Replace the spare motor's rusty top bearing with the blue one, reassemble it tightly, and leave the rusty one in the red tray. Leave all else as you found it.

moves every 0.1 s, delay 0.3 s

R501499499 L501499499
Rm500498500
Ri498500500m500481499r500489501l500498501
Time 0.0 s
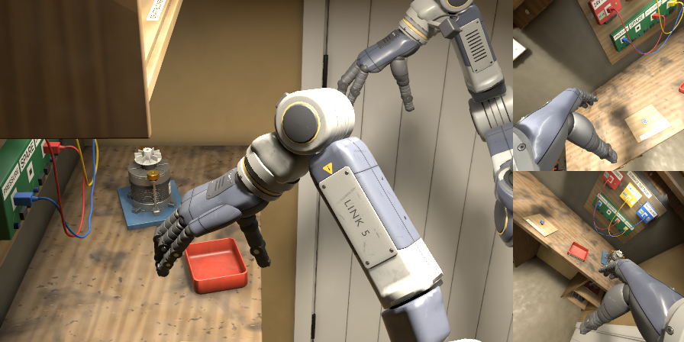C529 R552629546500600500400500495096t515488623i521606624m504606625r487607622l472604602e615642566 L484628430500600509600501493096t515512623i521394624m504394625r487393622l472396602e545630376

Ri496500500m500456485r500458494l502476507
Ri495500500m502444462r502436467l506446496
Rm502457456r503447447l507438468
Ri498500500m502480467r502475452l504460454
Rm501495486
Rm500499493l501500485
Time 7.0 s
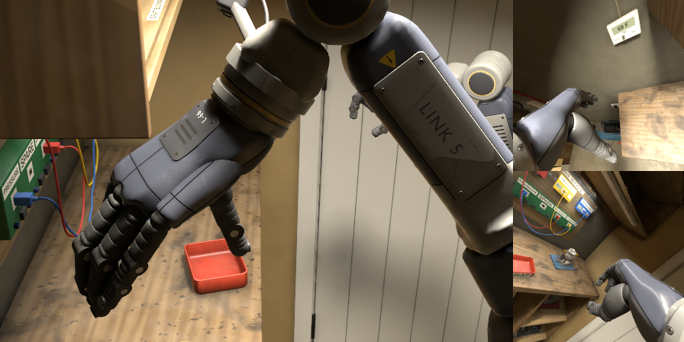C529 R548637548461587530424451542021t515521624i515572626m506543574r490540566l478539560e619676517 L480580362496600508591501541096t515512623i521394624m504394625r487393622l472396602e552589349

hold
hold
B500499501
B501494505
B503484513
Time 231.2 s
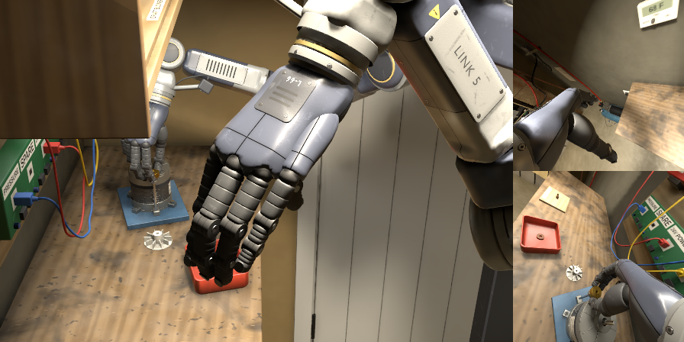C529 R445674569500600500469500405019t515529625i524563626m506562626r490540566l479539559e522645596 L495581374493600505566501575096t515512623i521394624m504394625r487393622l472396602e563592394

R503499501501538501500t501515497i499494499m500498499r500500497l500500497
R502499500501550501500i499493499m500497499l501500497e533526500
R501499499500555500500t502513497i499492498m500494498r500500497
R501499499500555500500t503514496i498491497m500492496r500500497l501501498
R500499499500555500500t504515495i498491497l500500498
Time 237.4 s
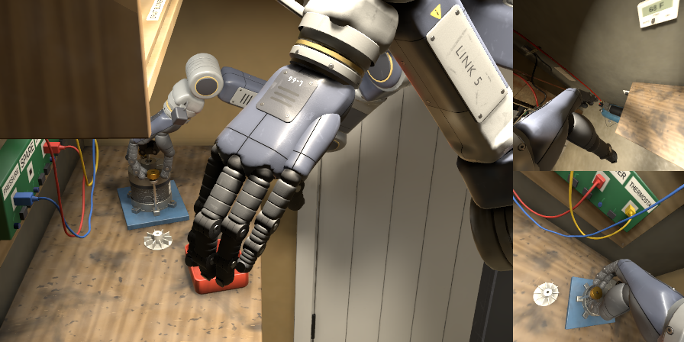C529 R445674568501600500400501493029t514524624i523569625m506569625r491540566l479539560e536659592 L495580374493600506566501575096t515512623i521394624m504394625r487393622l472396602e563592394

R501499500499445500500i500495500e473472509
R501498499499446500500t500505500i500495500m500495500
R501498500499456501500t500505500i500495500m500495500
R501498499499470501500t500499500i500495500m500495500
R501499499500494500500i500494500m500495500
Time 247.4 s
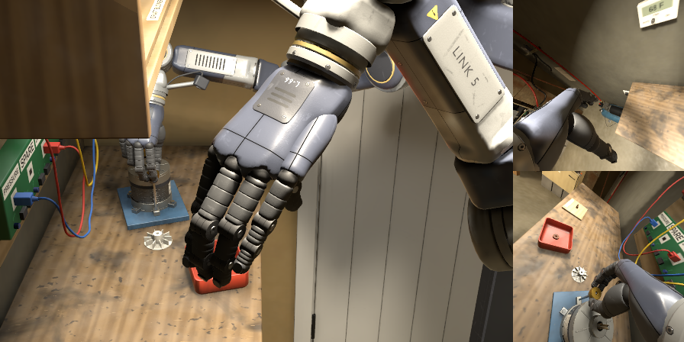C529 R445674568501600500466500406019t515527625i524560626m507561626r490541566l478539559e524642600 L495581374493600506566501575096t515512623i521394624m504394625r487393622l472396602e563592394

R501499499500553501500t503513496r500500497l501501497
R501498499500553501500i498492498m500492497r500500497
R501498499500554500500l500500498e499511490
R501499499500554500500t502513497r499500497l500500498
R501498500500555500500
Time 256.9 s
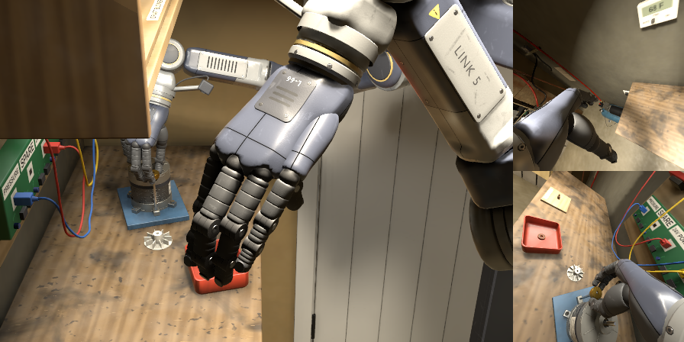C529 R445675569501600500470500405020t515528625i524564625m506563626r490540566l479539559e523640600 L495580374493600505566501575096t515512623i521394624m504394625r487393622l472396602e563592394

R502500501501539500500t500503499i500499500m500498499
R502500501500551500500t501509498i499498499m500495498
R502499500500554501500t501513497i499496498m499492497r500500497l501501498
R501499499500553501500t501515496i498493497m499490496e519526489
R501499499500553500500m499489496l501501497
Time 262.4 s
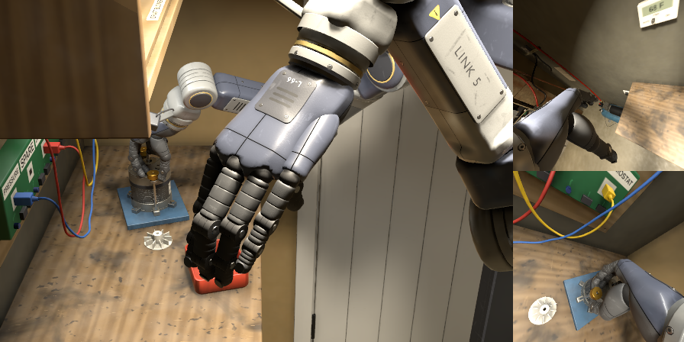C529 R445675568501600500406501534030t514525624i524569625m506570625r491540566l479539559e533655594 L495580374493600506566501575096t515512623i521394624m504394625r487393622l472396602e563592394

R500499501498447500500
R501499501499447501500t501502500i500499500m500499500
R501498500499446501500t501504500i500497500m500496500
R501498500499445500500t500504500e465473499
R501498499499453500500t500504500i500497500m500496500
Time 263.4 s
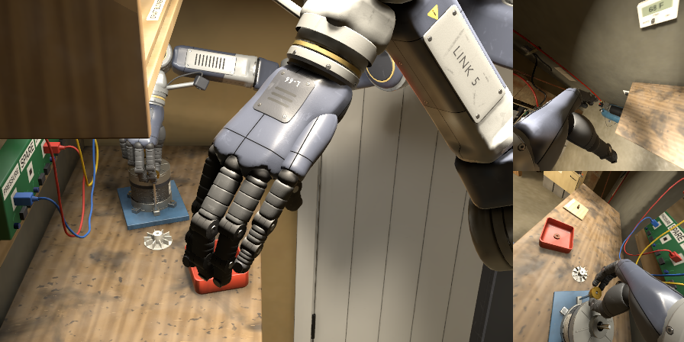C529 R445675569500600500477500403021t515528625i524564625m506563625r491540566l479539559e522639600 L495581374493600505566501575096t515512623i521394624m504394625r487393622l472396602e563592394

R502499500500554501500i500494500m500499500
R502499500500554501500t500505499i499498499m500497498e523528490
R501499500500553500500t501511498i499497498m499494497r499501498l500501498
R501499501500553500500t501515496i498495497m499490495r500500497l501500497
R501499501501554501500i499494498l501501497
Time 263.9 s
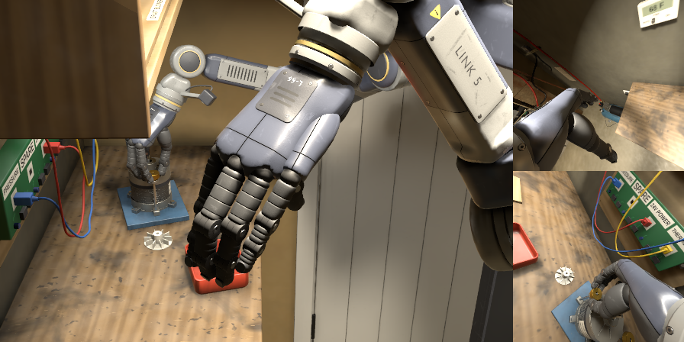C529 R445675568501600500412501452019t515527624i524559626m507562627r491540566l479539559e536650600 L495580374493600506566501575096t515512623i521394624m504394625r487393622l472396602e563592394

R501499501501555501500i499493498m500490496r500500497l501501498
R501499502501556500500i499494498r500500497l501501498
R502499502500557500500i499496499m499488496l500500498e462493480
R503499502500550500500t501506499i499498499m499494498r500500499l500500499
R503499502501538500500t500499500i499500500m499500500r500500502l500500501e471490484
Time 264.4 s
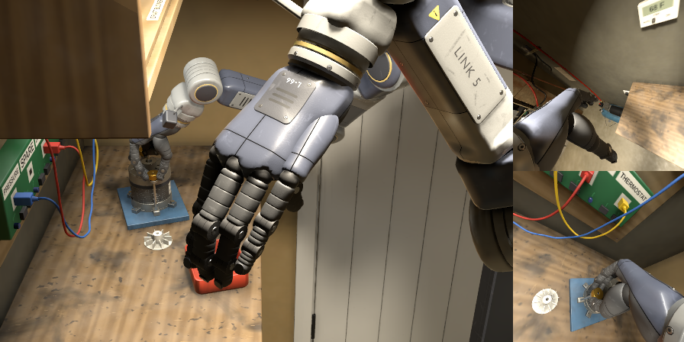C529 R445675568500600500408500539015t514530624i524558625m507563626r490540562l479540556e534657593 L495581374493600506566501575096t515512623i521394624m504394625r487393622l472396602e563592394

R503499501501518499500t501498500i500502500m500501500r500500502
R502499500500495499500t501498500i500502500m500503500
R502500500500475499500t501497500i500502500m500504500
R502500500500460499500i500504500m500503499r500500503l500499503
R501500500500453500500t501505501i500499500m500492499r500500504l500499504e531502523
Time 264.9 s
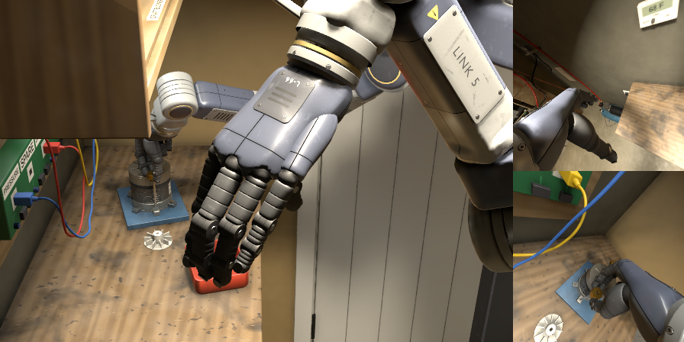C529 R445675568500600500449500586019t514528624i524561625m506565627r491540562l479540556e519654585 L495581374493600506566501575096t515512623i521394624m504394625r487393622l472396602e563592394

R501500499499452500500t501505501i500499500m500492499
R501499500499464500500i500499500
R501499499499483501500t500503499i500499500m500498499
Rt500508498i499496499m500496498r499500499l500500499
Rt500514496i499493498m500494497r500500497l500500497
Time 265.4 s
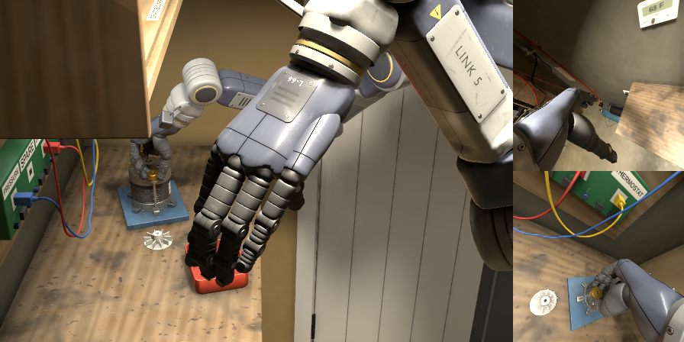C529 R445675568501600500404501528018t515529625i524563626m506562626r491540566l479539559e533655594 L495580374493600506566501575096t515512623i521394624m504394625r487393622l472396602e563592394

R501499499500500500500t500516495i499493498m500492496l501500497
R501499499500503500500t501522492i499491497m500489495r500500497
R501499499500507500500t502523492i498491497r500500497l501501498
R500498498500516500500i498490497m499489495l501500498
R500498499500527500500t502522492m499488495r500500497l500500498e482498491
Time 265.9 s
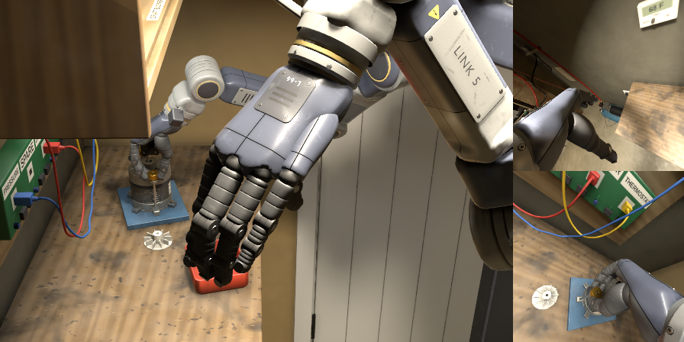C529 R445675568500600500402500522016t515531625i524561625m506562625r490540563l479539557e535655595 L495580374493600505566501575096t515512623i521394624m504394625r487393622l472396602e563592394

R500498499500536501500r500500497l500500498
R500498500501540501500t506522492i499492497l500500498
R501498500500540500500r500501497l500501498e470494481
R501498501500537500500
R501498501501527500500t510522492m500485493l500501498
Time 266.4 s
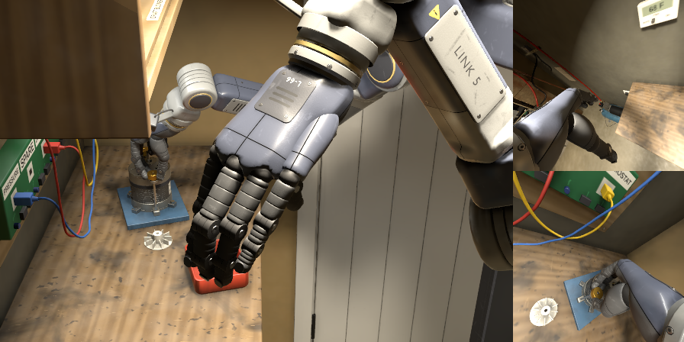C529 R445675568500600500421500561015t510531624i524559625m506563626r491540560l479540554e529655591 L495580374493600505566501575096t515512623i521394624m504394625r487393622l472396602e563592394

R502498501501513500500
R503499501500504500500i498495498m499484493r499501499l500501499
hold
R502499500500500500500
Rr500502499
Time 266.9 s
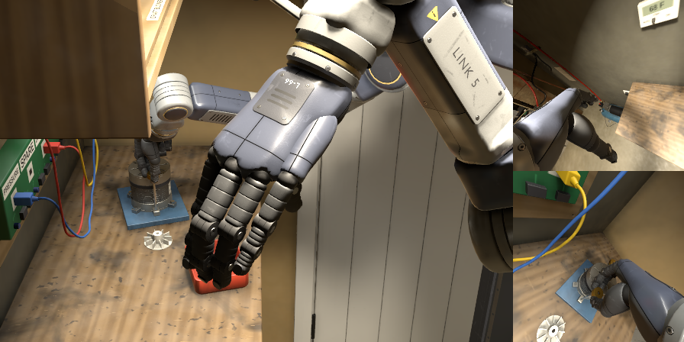C529 R444675568500600500455500590014t514532624i524558624m507564626r490541557l479541551e518654583 L495581374493600506566501575096t515512623i521394624m504394625r487393622l472396602e563592394

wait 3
Rt503512497i499497499m500490496
R503499502t500501500i500499500m500499500
Rt500499500i500501500m500501500
R503499502t500498500i500503500m499503500
Rt500497500i500504500m500504500
Rt501495500i500506500m500505500r500499502l500499501
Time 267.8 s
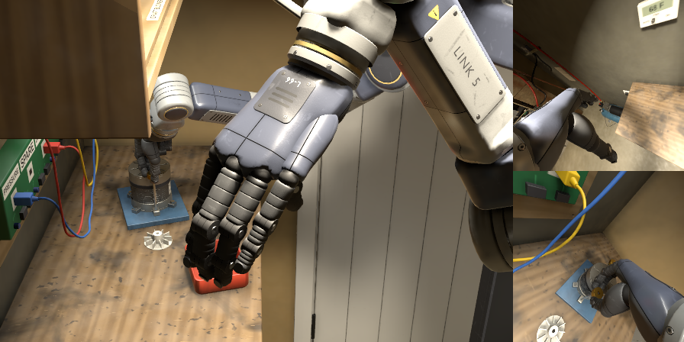C529 R444675568500600500455500589016t514531624i524559625m507565627r490543556l478542551e518654583 L495581374493600506566501575096t515512623i521394624m504394625r487393622l472396602e563592394

Rt501495500i500507500m500504499r500498504l500499503
Rt501497500r500497505l500499503
Ri500503500r500499506l501499505
hold
R501500501500496500500r500500504l500500503
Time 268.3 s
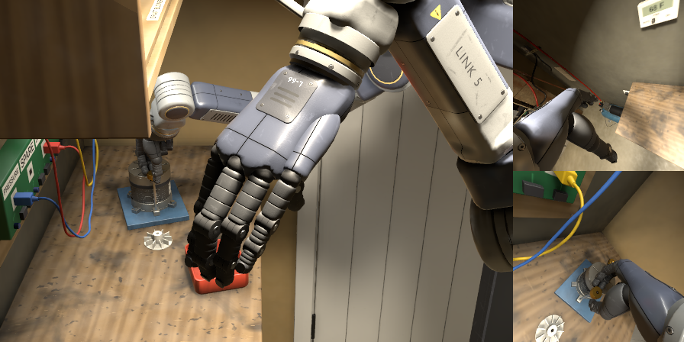C529 R445675568500600500455500590028t515525624i524568625m506568625r490541559l478540553e518654584 L495580374493600506566501575096t515512623i521394624m504394625r487393622l472396602e563592394

R501500501499487500500l500500502
R501500500499474500500r500500502l500500502
R501500500500462500500e526504520
R502500500500454500500t500505500i500497500m500496500r500500501l501499502
R502499500499452500500
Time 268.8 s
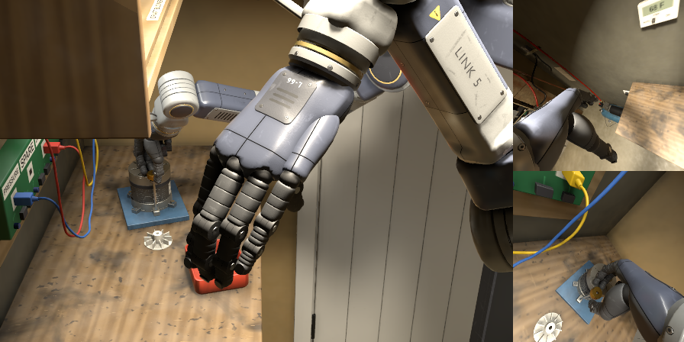C529 R445675568500600500438500579029t515525624i524569625m506569625r490540565l478540558e522655586 L495581374493600506566501575096t515512623i521394624m504394625r487393622l472396602e563592394

R502499500499461500500t500505500i500497500m500495500e522498516
R501498500500480501500t500504500i500497500m500495500
Rt500499500i500497500m500496500
Ri500497501m500495500
R501500499500500500500i500497501m501500500
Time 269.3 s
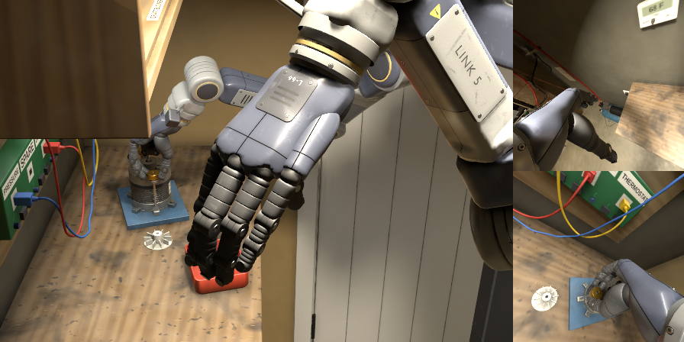C529 R445675568500600500403500522022t515529624i524566625m506565625r490540566l479539560e534655595 L495580374493600506566501575096t515512623i521394624m504394625r487393622l472396602e563592394

R502500499500502500500i500496500m500501500
R502500499500506500500i500494500
R501499499500513500500i500494500
R501499500500525500500t501504499i499498499m500497499l500500499
R501499501500534500500t501510498i499496498m500495498r500500498l500500498e478498487
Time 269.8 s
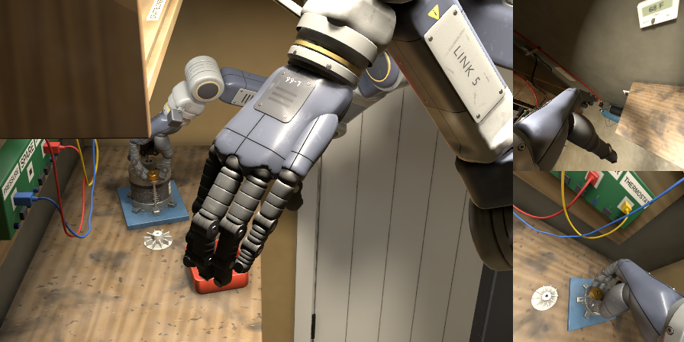C529 R445675568500600500403500525020t515527624i524561626m506564626r490540566l479539560e535656595 L495580374493600505566501575096t515512623i521394624m504394625r487393622l472396602e563592394

R501499501500539500500t501511498m500494498r500500497l500500497
R501499501500539500500t501511497i499495498m500493497l501500497
R502499501500537500500t502513496i498494497m500492497r500500497
R502499501501528500500t502514496i498493498m499491497r500500497l501501497e478493485
R502498501501514500500t503516495i498493498m499489496
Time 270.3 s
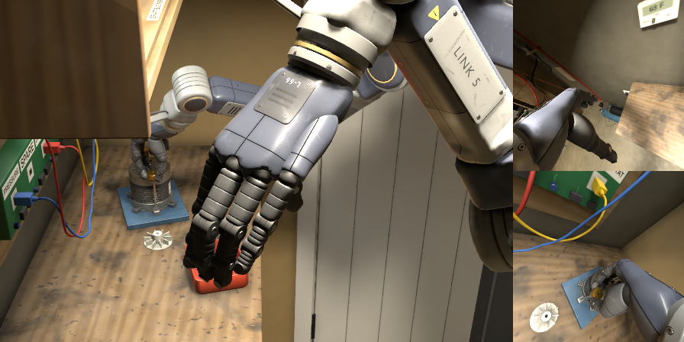C529 R445675568500600499434501575016t514531624i524559625m507564625r490540563l479539557e523655587 L495581374493600506566501575096t515512623i521394624m504394625r487393622l472396602e563592394

R503498501500504500500t504518494i499493497m499488495r500500497l500500498
Rt505520493i498492497m499486494r500500497l500500498
Rl500500498
Rt502511497i499496499m499492497r500500499l500500499
Rt500501500i500499500m500499500r500500501l500500501
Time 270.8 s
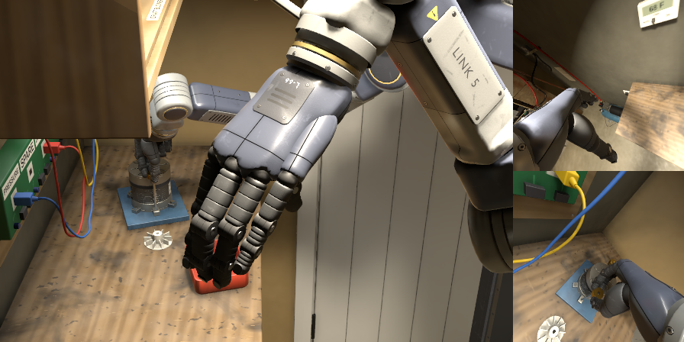C529 R444675568500600500456500590014t513532624i524557625m507564626r491540560l479539554e518654583 L495581374493600506566501575096t515512623i521394624m504394625r487393622l472396602e563592394

R503497502t500498500i500501500m500501500
Rt500497500i500503500m500503500
R503495501t500497500i500503500m500504500r500500501
R502489500t500496500i500508500m500504500r500500502l501500502
R501479500500498500500t501496500i499508499r500501503l500500503
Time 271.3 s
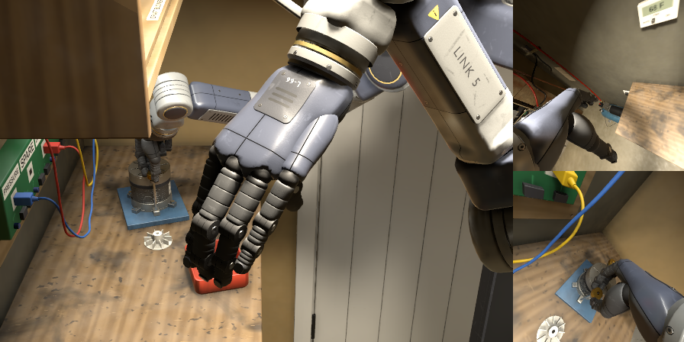C529 R444674568500600500456500590018t514529624i524559625m507565626r491540559l479540554e518654583 L495580374493600506566501575096t515512623i521394624m504394625r487393622l472396602e563592394

R500467502500494500500t501498500m500500499r499501503l500500503
R499467506500490500500i500503500r499501503l500500503
R498482510500485500500r500500502e503490515
R498495512500482500500t501500500r500500502l500500502
R498499512500481500500r500500502
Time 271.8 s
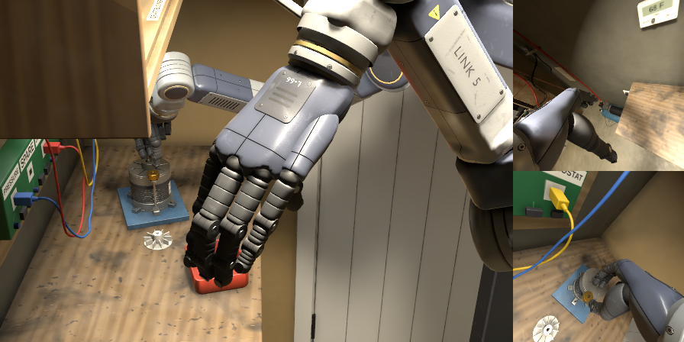C529 R445664569500600500451500587029t514525624i523569625m507569625r490541563l479540557e515650585 L495581374493600506566501575096t515512623i521394624m504394625r487393622l472396602e563592394

R498499511499481500500
R498500511499481500500
R498500511500481500500
R498499511500481501500
R498499511500481501500e513498511
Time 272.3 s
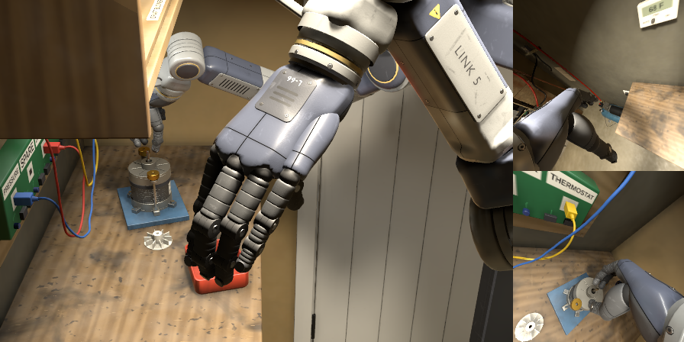C529 R443661575501600499425501566029t515525624i524569625m507569625r490541566l478539559e521648592 L495580374493600506566501575096t515512623i521394624m504394625r487393622l472396602e563592394

R498499512500481500500
R498499512500482500500
R497499511500482500500
R497499511500481500500
R498499511500481501500
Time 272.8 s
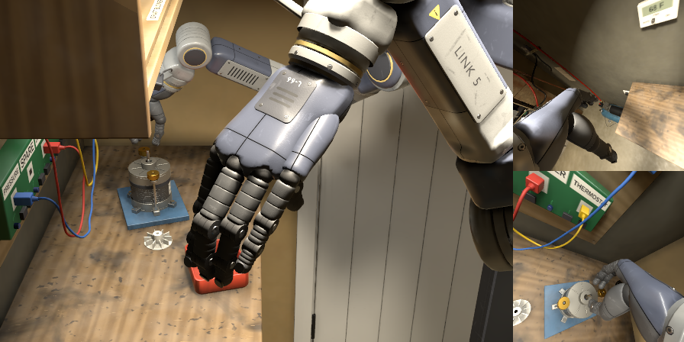C529 R441661582500600500406500535029t515525624i524569625m507569625r490541566l478539559e528648598 L495580374493600506566501575096t515512623i521394624m504394625r487393622l472396602e563592394

R498499512500481501500
R498499511500481500500
R498499511500481500500
R498500511500481500500e499490506
R498501511500481500500
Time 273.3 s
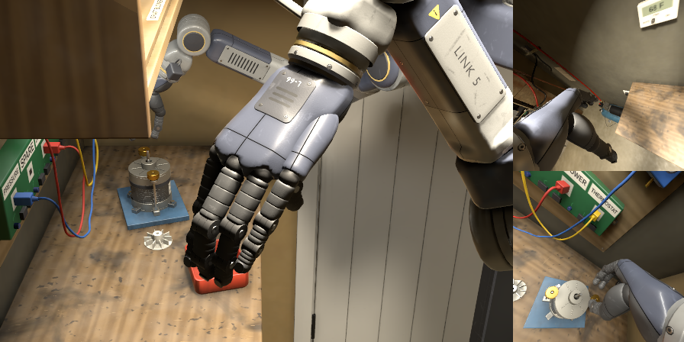C529 R439661588500600500400500497029t515525624i524569625m507569625r490541566l478539559e532646601 L495580374493600506566501575096t515512623i521394624m504394625r487393622l472396602e563592394

R498504511500482500500
R499510508500486500500
R500515504500492501500
R501515501
R502507500500499500500
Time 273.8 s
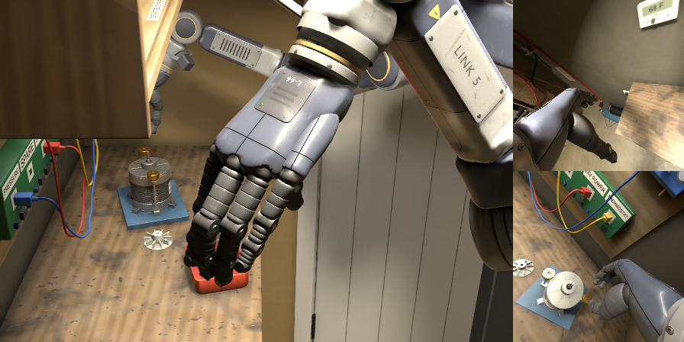C529 R437663594501600500406501467029t515525624i524569625m507569625r490541566l478539559e531643603 L495580374493600505566501575096t515512623i521394624m504394625r487393622l472396602e563592394

R502501500
hold
hold
hold
hold
R501498499
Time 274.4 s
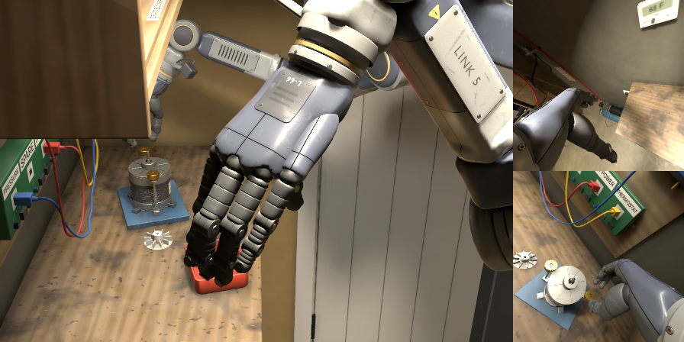C529 R437668595500600500408500462029t515525624i524569625m507569625r490541566l478539559e531644602 L495580374493600505566501575096t515512623i521394624m504394625r487393622l472396602e563592394

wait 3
R502505500
R503511500
R502514500
R501513500t500503500i500497500m500496500
R502509500t500504500i500496500m500495500
R502504500i500496500
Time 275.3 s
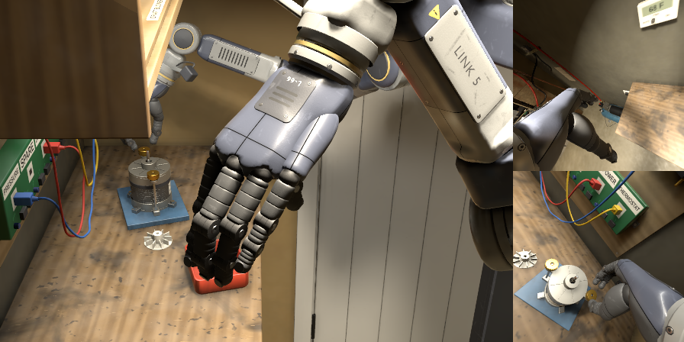C529 R437671595500600500408500462029t515525624i524569625m507569625r490541566l478539559e532646601 L495580374493600505566501575096t515512623i521394624m504394625r487393622l472396602e563592394

Rt500503500i500496500m500495500
R501500499t500503500i500496500m500495500
Rt500498500i500496500m499500500
Ri500495500m500501500
Ri500495500
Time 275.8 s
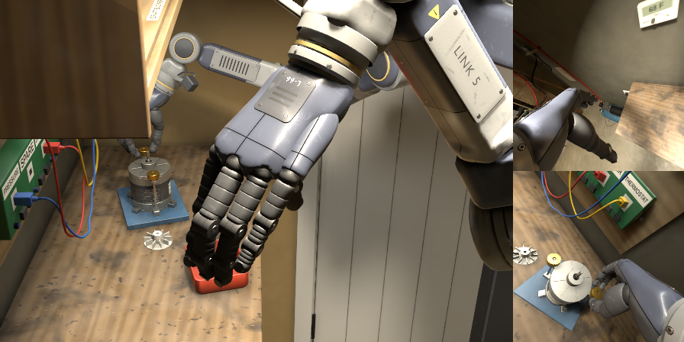C529 R437675595500600500408500462021t515528624i524565625m507564625r490541566l478539559e533648601 L495580374493600505566501575096t515512623i521394624m504394625r487393622l472396602e563592394

Ri500497500
Rt500505499i499499499m500497499
Rt501507499i499498499m500496499r500500497l501500498
hold
Rt501506499i499497499r500500497l501500497
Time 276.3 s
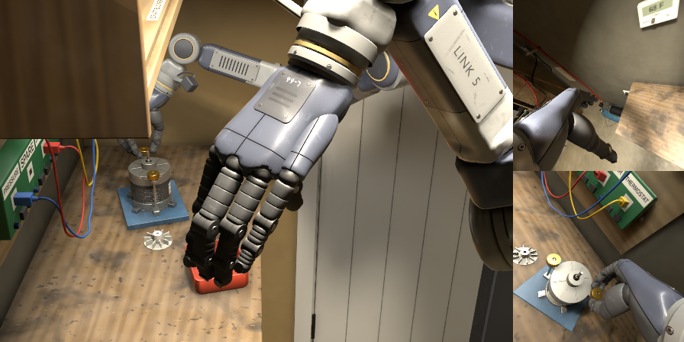C529 R437675595500600500408500462020t515527624i524560626m507563625r490541566l478539559e533648600 L495581374493600506566501575096t515512623i521394624m504394625r487393622l472396602e563592394

Rt500507498i499496498m499496498r500500497
R501498500500502500500t500509498i499495498m499495498l500500498
R501498500500509500500r500500497l500500498
R501498500500518500500r500500497l500500498e506505499
R502499500500529500500t501509498l500501498
R502499500501538500500r500501497l500501498
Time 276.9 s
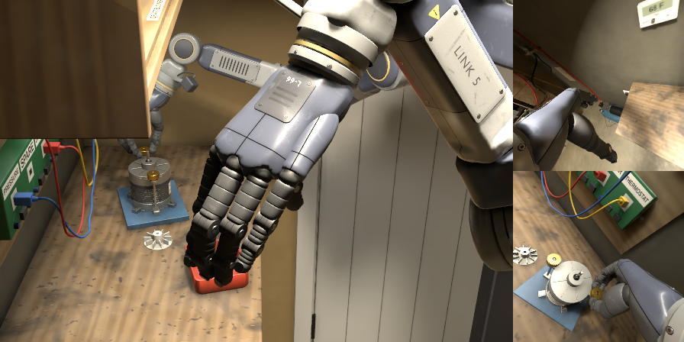C529 R437675595501600500407500463017t515529624i523560625m506562625r490541562l479540556e533648600 L495580374493600505566501575096t515512623i521394624m504394625r487393622l472396602e563592394

R501499500501542500500
R501498500500543501500t502508498i499495499m500494498l500501498e491505491
R502498500500543501500r500501498
R502499500500541500500t502507498i499496499m500495498r500501499
R502498500500534500500t500502499i500498499m500498499l500500501
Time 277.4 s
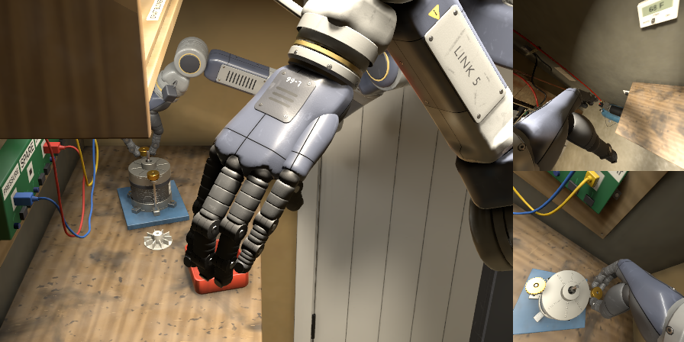C529 R437675595501600500402501518017t514530624i524560625m506563625r490541558l478541553e535653597 L495580374493600505566501575096t515512623i521394624m504394625r487393622l472396602e563592394

R502498500501523500500t500499500i500500499m500501500r500499501
R502499500501504500500t500498500i500502500m500502500l500499501
R502499500500485500500t500497500i500503500m500503500e508498507
R502499500499469499500t500496500i500504500m500504500
R502499500500460500500t500498500i500503500
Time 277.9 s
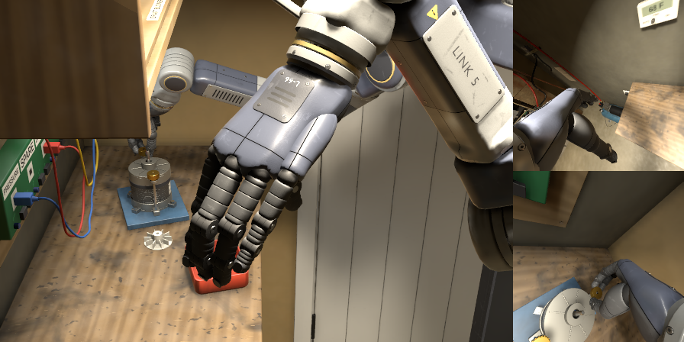C529 R437675595500600500433500575019t514529624i524561625m506564626r490542557l478541552e527654592 L495581374493600505566501575096t515512623i521394624m504394625r487393622l472396602e563592394

R501499500500456500500t500499500
R501499499499455500500t501500500i500503500r500500503l501500502e510492513
R501499499499455500500t501499500r500500504l500500503
R501499500499455501500t501503500i500496500m500495499r500499508l501499507
R501499501499455501500i500496500m500494499
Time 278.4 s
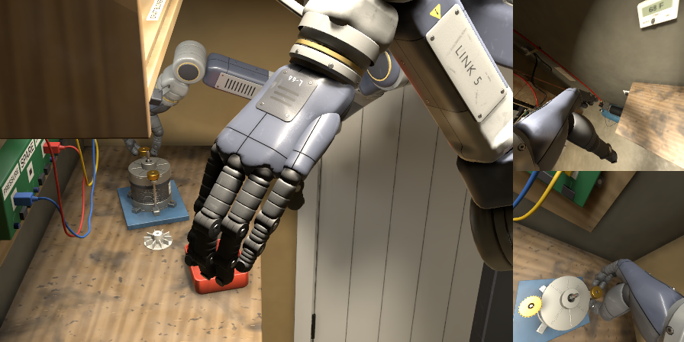C529 R437675595501600500402501519026t514526624i524566625m506568626r490541557l478540552e535652598 L495580374493600506566501575096t515512623i521394624m504394625r487393622l472396602e563592394

R501499500500456501500i500496500
R501498498500464500500t500503501i500495500m500496500
R502498499500476500500t500500501i500495500m500501500
R502498499500495501500t500498500i500495500e497495502
R502499500500514501500t500502500i499498500m500499500
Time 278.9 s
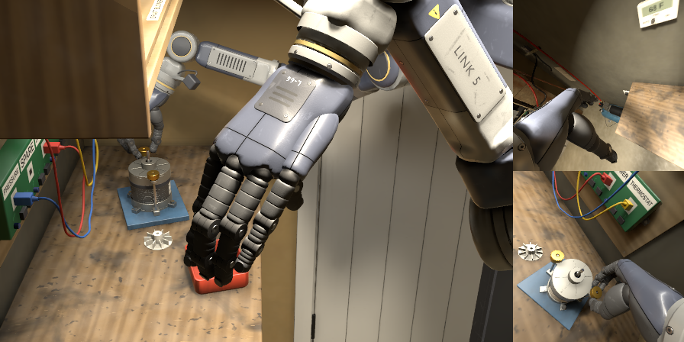C529 R437675595500600500415500447021t515528624i524564625m506563625r490540566l479539559e530645601 L495580375493600505566501575096t515512623i521394624m504394625r487393622l472396602e563592394

R502500500500531500500t501509498i499498499m500497499l500500499
R501500500500541500500t501511498i499497499m500495499r500500497l500500497
R501499500500544500500t501508498
R501499500500545500500t502508498i499495498e508512495
R501499500500545500500t503509498m500494498r500500497l501501498
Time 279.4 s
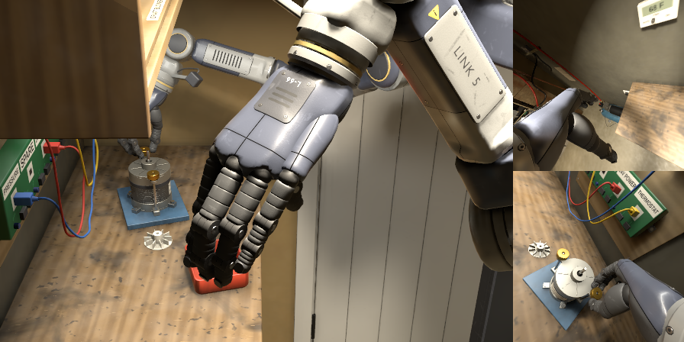C529 R437675594501600500410500457018t515529624i524560626m506563625r490540566l479539559e533647601 L495580374493600506566501575096t515512623i521394624m504394625r487393622l472396602e563592394

R501498500501545500500l501501498
R501498500501545500500r500500497l501501498
R501498500500544501500t502507498i499496499m500495498e479500487
R502498500500536501500t501502500i500499500m500498500r500500501l500500501
R502498500501525500500t500499500i500501500m500501500
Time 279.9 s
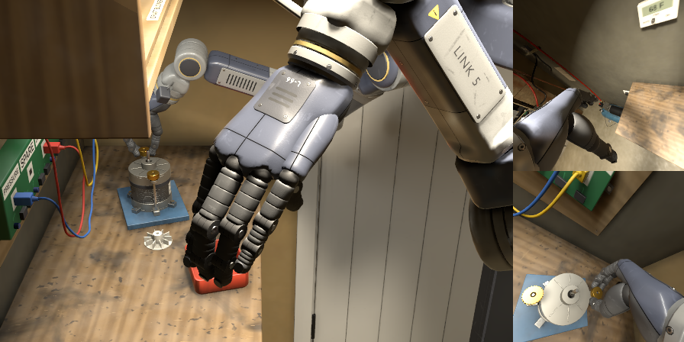C529 R437675595501600500407501538016t514530624i524560625m507563625r491540561l479540555e532653596 L495580374493600505566501575096t515512623i521394624m504394625r487393622l472396602e563592394

R502498500500505500500t500498500i500502500m500502500
R502499500500486500500t500497500i500503500m500503499
R502499500500470500500t500496500i500504500m500504500e517499512
R502500500500459499500i500506500m500503500r500500502l500499501
R501499500500455500500t501498500l500500502
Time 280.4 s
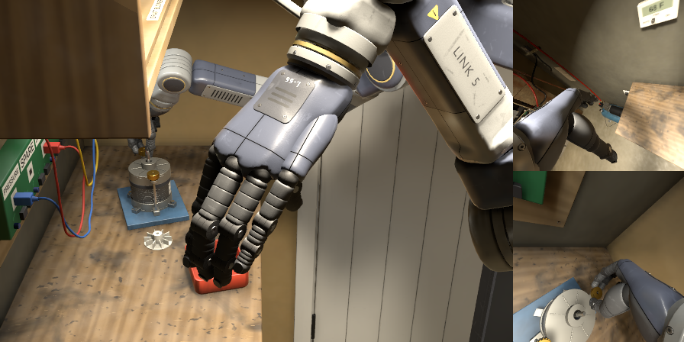C529 R437675594500600500432500573020t514529624i524562625m507565626r491540562l479540556e527652593 L495581374493600506566501575096t515512623i521394624m504394625r487393622l472396602e563592394

R501499500499455500500i499503500l500500502
R501499500499455500500r499500502l500500502
R501499500499455501500t501505500i500495500m500495500r499500503l500499502
R501499500499455501500m500494500
R501498500500456501500t500505500i500495500m500494500e480478505
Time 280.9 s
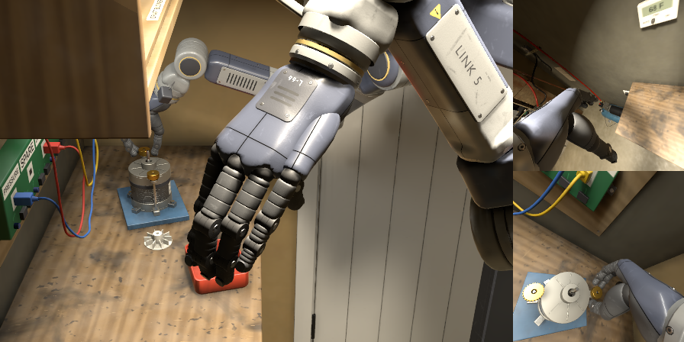C529 R437675595501600500401501511028t514525624i524568625m507569626r491540564l479540558e535651599 L495580374493600506566501575096t515512623i521394624m504394625r487393622l472396602e563592394

R501498499500464501500t500502500i500494500m500494500
R503499497499475500500t500499500i500493500m500494500
R502499498500495500500i500494500m500499500
R502499499501515500500t500507499i499498499m499497498r500500499
R503499500501531500500t501514497i499497498m499495497r500500497l500500498
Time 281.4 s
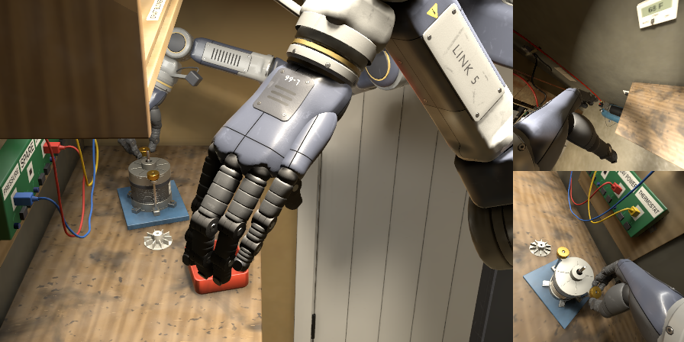C529 R437675595500600500422500437019t515528625i524563626m507562626r490540566l478539560e529642602 L495580375493600505567501575096t515512623i521394624m504394625r487393622l472396602e563592394

R503499500500540500500t502517496i499497498m499493497l501500497e521516500
R501499500500544500500t502513496r500500497
R501499499500545501500t504512496i499495498m500491496r500500497l501501497
R501499499500545501500t504510497r500500497
R501499500500545500500r500500497l501501498e491506491
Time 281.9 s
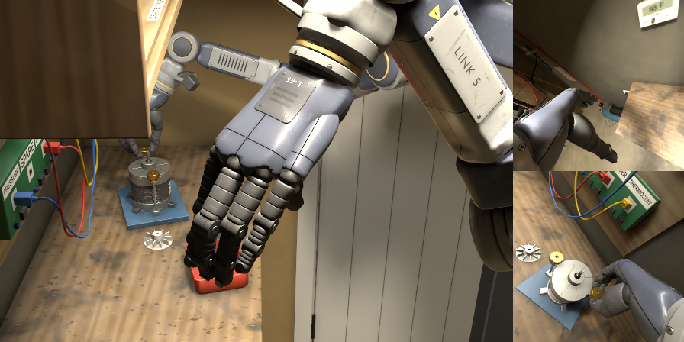C529 R437675595501600500404501472016t513531624i524561625m506562626r490540564l479539557e535648602 L495580375493600505566501575096t515512623i521394624m504394625r487393622l472396602e563592394

R501498500500546500500t505511497r500501497l500500498
R502498499500544500500t504509498i499496499m499493497r500500498
R502498499500536500500t502503499i500499499m500498499r500500501l500500501e477497489
R502498500501525500500t499499500i500501500m500499500
R503498501501505500500t498497500i500503500m500501500
